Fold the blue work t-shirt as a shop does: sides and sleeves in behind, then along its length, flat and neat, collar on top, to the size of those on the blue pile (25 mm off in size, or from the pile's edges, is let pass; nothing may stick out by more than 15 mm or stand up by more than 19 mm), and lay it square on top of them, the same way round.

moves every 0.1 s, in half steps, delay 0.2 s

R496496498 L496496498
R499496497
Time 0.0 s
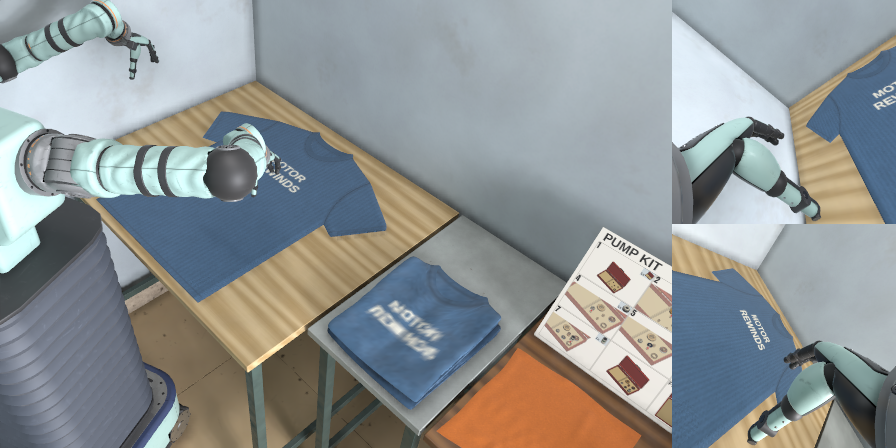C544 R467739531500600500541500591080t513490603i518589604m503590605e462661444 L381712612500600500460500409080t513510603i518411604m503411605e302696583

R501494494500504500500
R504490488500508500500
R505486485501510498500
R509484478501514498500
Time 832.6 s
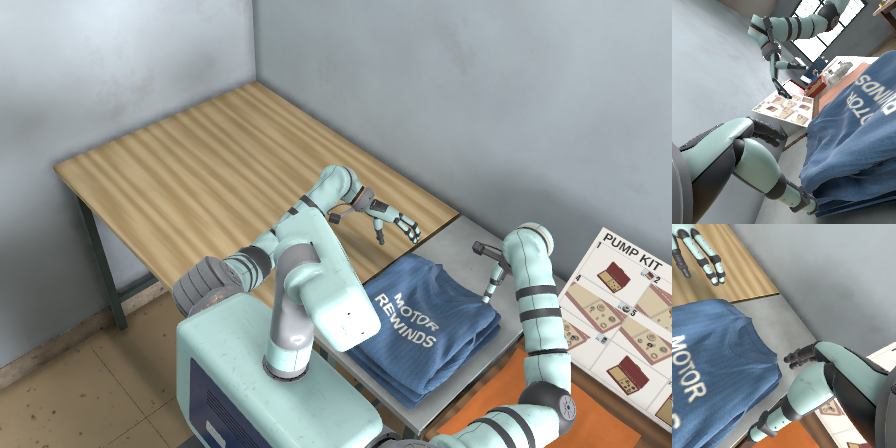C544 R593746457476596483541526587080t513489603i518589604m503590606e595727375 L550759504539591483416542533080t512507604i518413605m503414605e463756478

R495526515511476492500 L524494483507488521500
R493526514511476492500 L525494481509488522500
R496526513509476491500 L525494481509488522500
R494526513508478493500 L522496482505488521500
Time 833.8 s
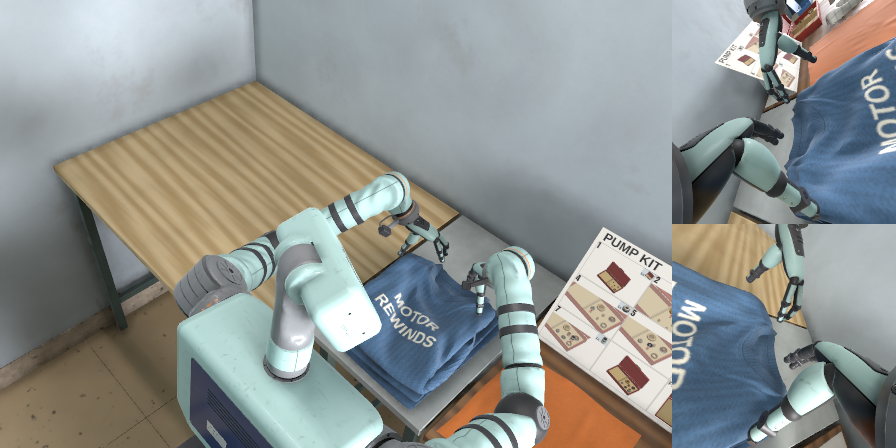C544 R590764468498600493498507600080t513489603i518589604m503590606e589739377 L563764496498600500401498513080t512510603i518411604m503410605e477746480

L503502495499500502500
R498498499
hold
R499496497 L499496497
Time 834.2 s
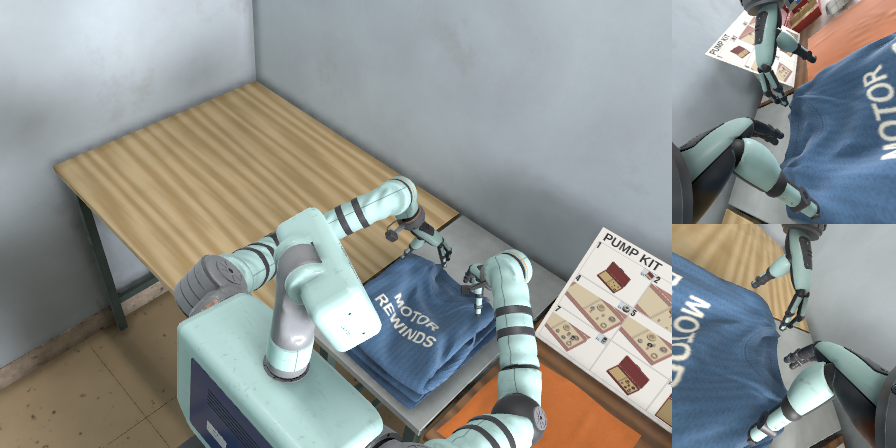C544 R590765469500600495495505600080t513489603i518589604m503590606e588739377 L564766495495600501401495511080t512510603i518411604m503410605e479746480

hold
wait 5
R499500497 L499500497
R499502497 L499502497
R499508497 L499506497
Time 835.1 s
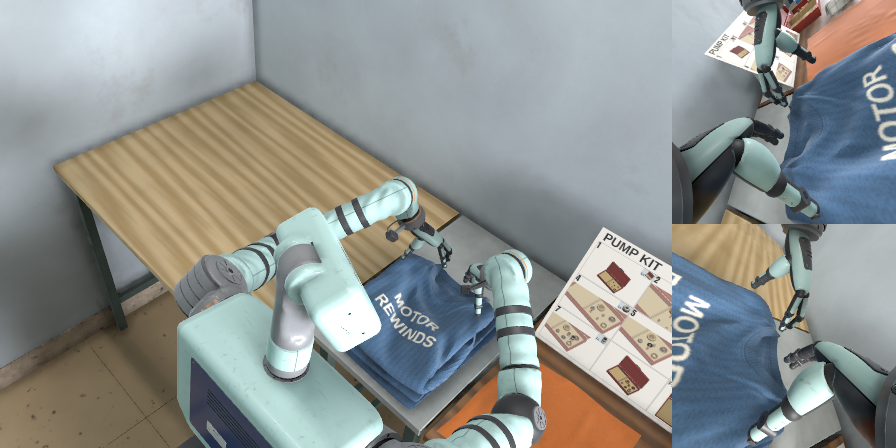C544 R590765469500600495495505600080t513489603i518589604m503590606e588739377 L565766495495600501401495511080t512510603i518411604m503410605e479746480

R496512498 L499512497
R496516498 L499518497
R496520498500498500500 L499520497
R496522498 L499520497
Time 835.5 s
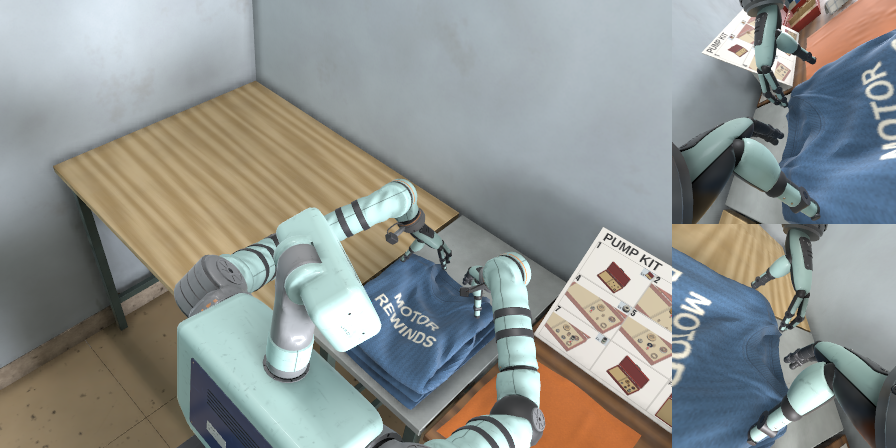C544 R589768469500600495495505600080t513489603i518589604m503590606e588741377 L565768495495600501401495511080t512510603i518411604m503410605e479748479

R498522499 L499522497
R498522499 L500522496
R496520498 L500520496
R496518498 L499518497
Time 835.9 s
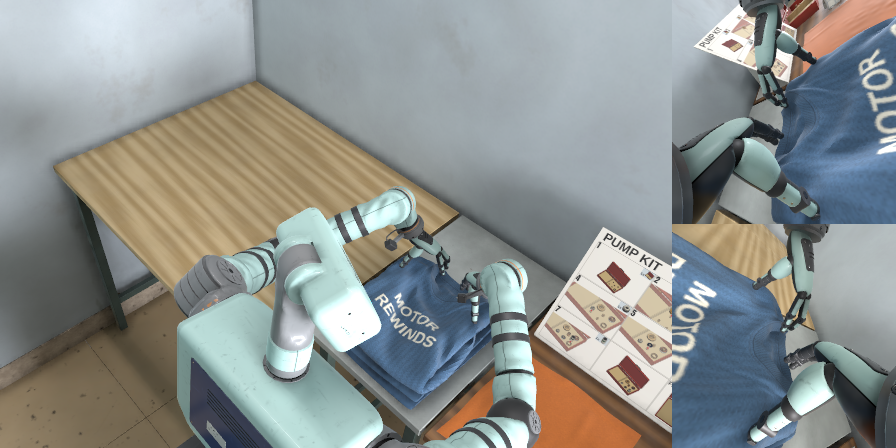C544 R589773469500600495494505600080t513489603i518589604m503590606e587743377 L565773495495600500401495511080t512510603i518411604m503410605e478750478

R496514498 L499514497
R498508499 L499508497
R498504499 L499504497
hold
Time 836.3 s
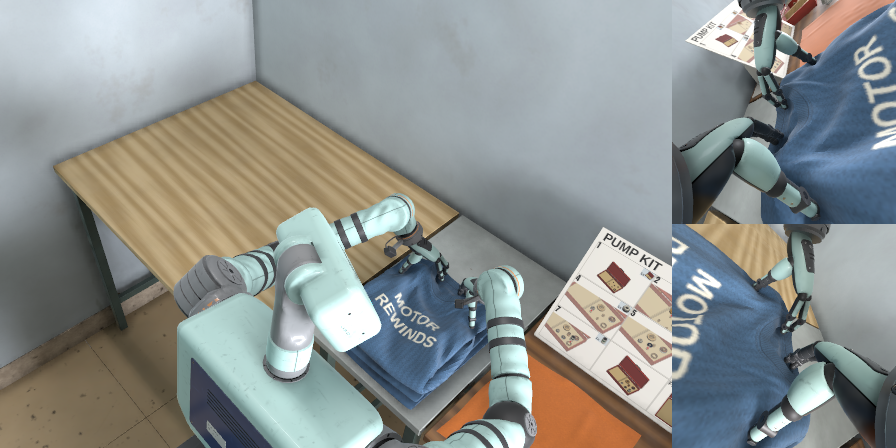C544 R589778469500600495494505600080t513489603i518589604m503590606e585745377 L565778495495600501401495511080t512510603i518411604m503410605e478752477

Lt501500500
hold
Lt501500500
hold
L498498499
R499498497
R499500497
L499500497
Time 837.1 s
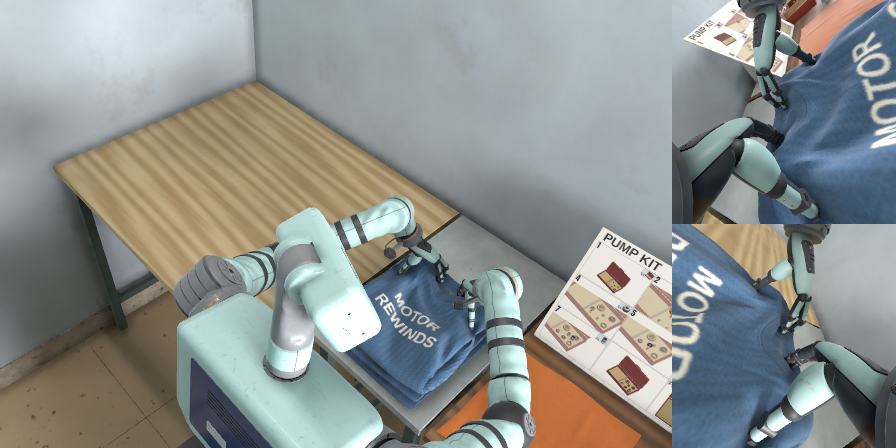C544 R589779469500600495494505600080t513489603i518589604m503590606e585745377 L565779495495600501401495511080t513511603i518411604m503410605e478752476

hold
R499498497t501501500
L499498497
R499500497 L499500497t501499500
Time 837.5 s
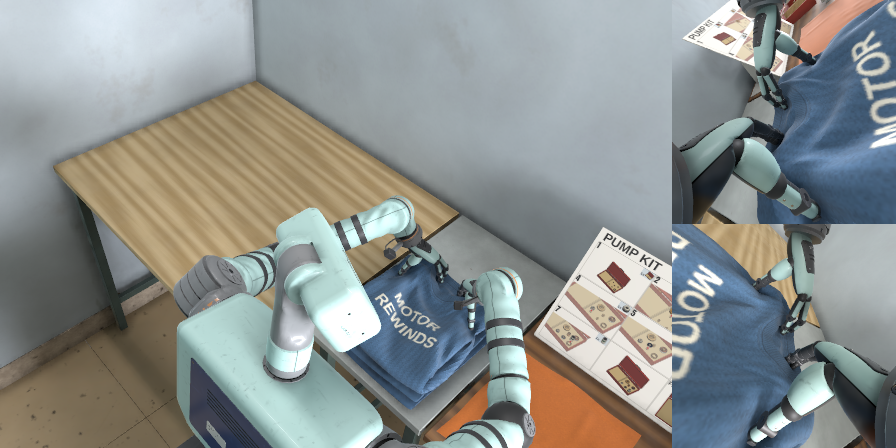C544 R589779469500600495494505600080t513489603i518589604m503590606e585745377 L565779495495600501401495511080t513511603i518411604m503410605e478752476

hold
hold
R501498498 L498498499
L500500500
R502498501 L502500501t500499500
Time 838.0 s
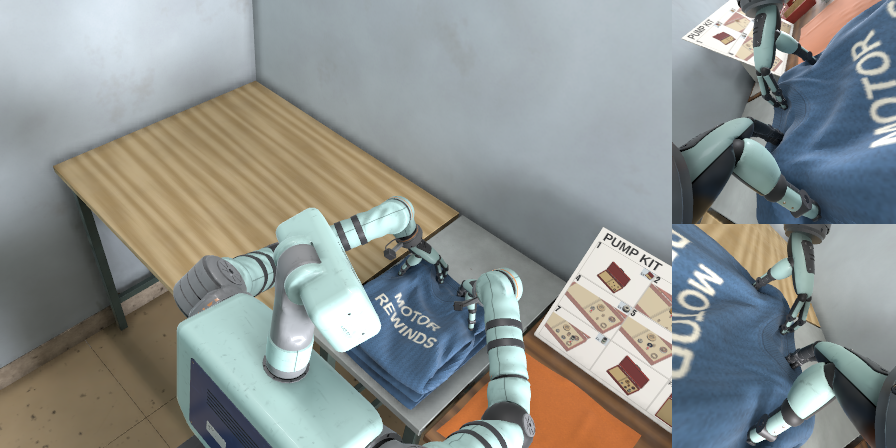C544 R589779469500600495494505600080t513489603i518589604m503590606e585745377 L565780495494600501401494511080t513511603i518411604m503410605e478752476

R504500502 L504498502t500498500
R505500503 L505498504
R507498504 L505500504t500497500
R506498505t499503500 L506500505t500497500
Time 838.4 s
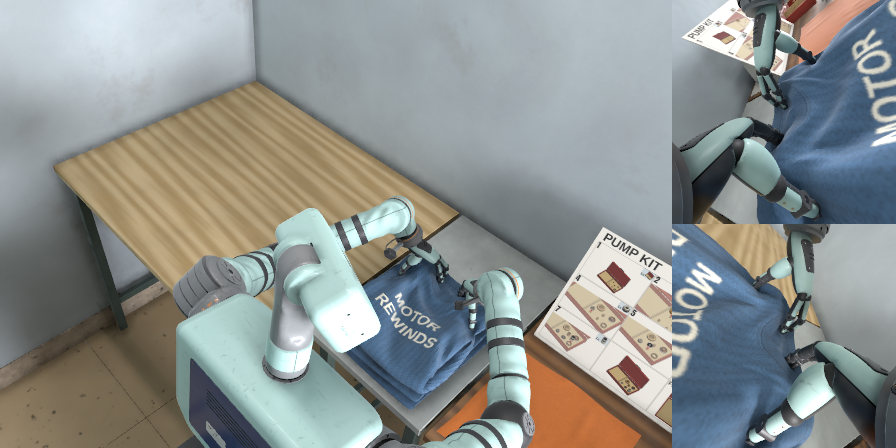C544 R589780470500600495494505600080t514489603i518589604m503590606e585745377 L565780495495600501401494511080t514511603i518411604m503410605e478752476

R505500504 L506500505t500496501
R505500503 L506500505t499495501
R507500504t499503500m500500499 L505500504
R507500504t499504501 L505500504
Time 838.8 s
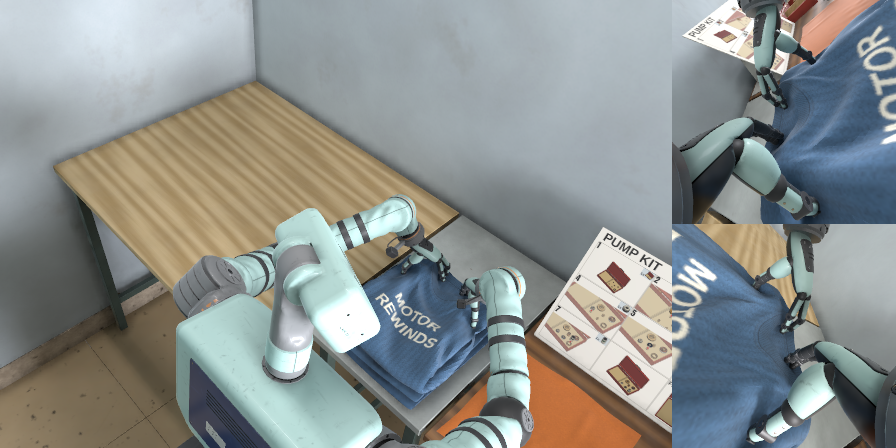C544 R591780471500600495494505600080t514490603i518589604m503590606e584744378 L566780496495600500401495511080t514509602i518411604m504411605e480751476

R505500503t499504501 L505500504t499497500
R504500502
R504500502 L502500501
L502500501t499499501m499499501
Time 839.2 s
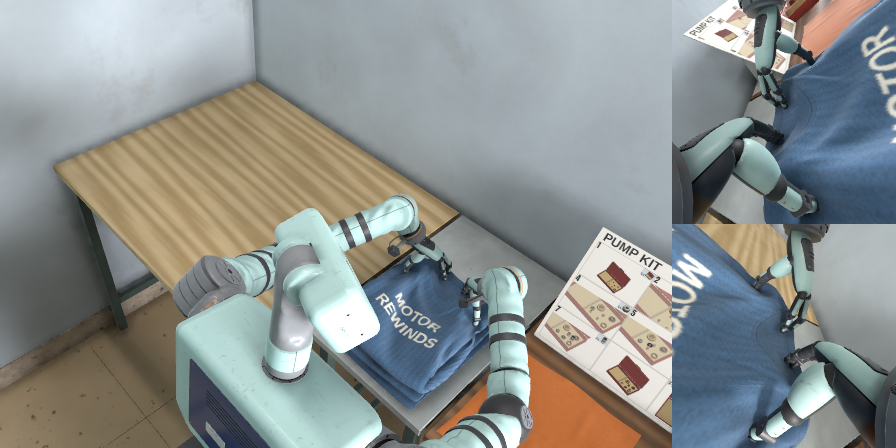C544 R592780472500600495494505600080t513491603i518589604m504589605e584743380 L568780498495600500401495511080t514507603i518411604m504411605e481750476

Rm499501501
Lm498499500
Lt498499500
Rt500502500
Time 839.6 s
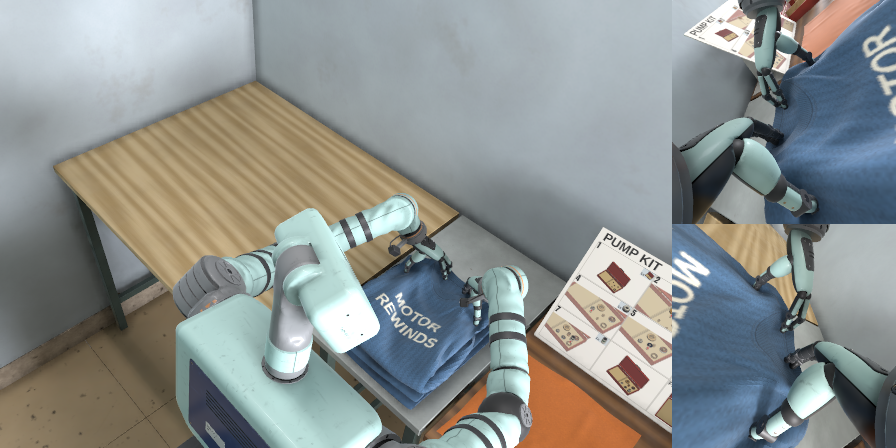C544 R592780472500600495494505600080t513492603i518589604m504589605e584742380 L568780498495600501401495511080t514507603i518411604m504411606e481750476

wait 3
Lt499499500
R501500498m498502500 Lm499498500
hold
hold
Lm500499500
Lt500498500m500499500
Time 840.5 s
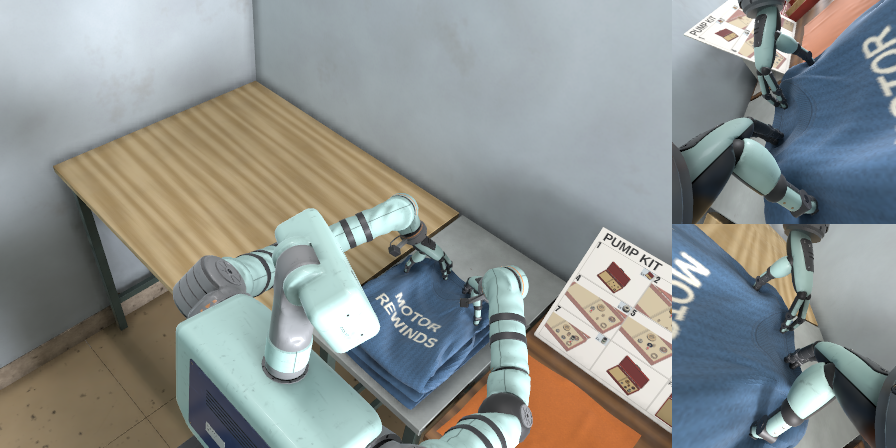C544 R592780472500600495493505600080t513493603i518589604m503590605e584742380 L568780498495600501401495511080t513507603i518411604m503410605e481750476

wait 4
Rt501501500m500501499
hold
hold
hold
Rm499500500
hold
hold
Rm500500501
Rt500501500
hold
hold
hold
Rm499500500
Rt499501500
Lm500500499
hold
hold
L500500500
Lm500500501
hold
Lt499498501
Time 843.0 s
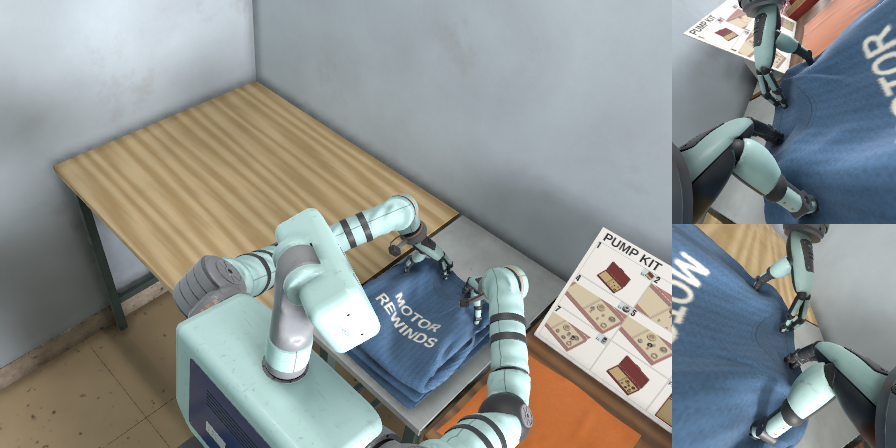C544 R592780472500600495494505600080t513493602i518589604m503590605e584743380 L568780498495600501401495511080t514507603i518411604m504410605e481750476

hold
Rt500501501
hold
hold
Lt499499500m499500501
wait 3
Rt501501500m500499500
Lt498498500
Lm499499500
hold
Lm499499499
Rt500501500
Rm500500501 Lt499499500
hold
hold
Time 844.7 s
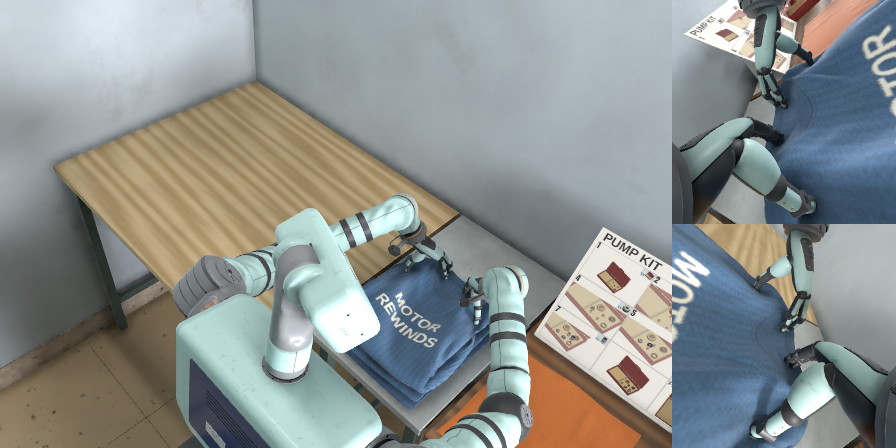C544 R592780472500600495494505600080t513493603i518589604m504590606e584742380 L568780498495600501401495511080t513507603i518411604m503410605e481750476

Lt500499500
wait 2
Rm499500500
R501500498
R502500501m499500499 L501502503m499500501
R505500503 L503502504
R505500503 L505500504m499500501
R505500503 L504502506
R505500503 L503502504
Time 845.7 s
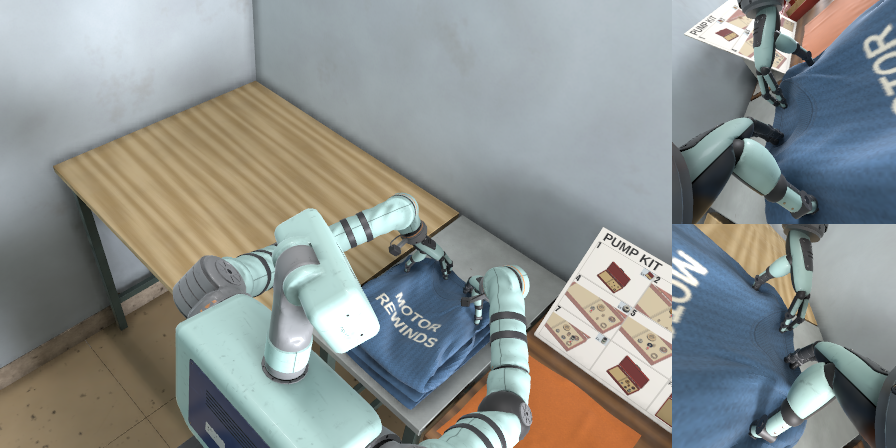C544 R593780473500600495494505600080t514493603i518589604m503590605e584742381 L569780498495600501401495512080t513507603i518411604m504411606e482750476

L501502503
Rt499501500
hold
Rm500500501
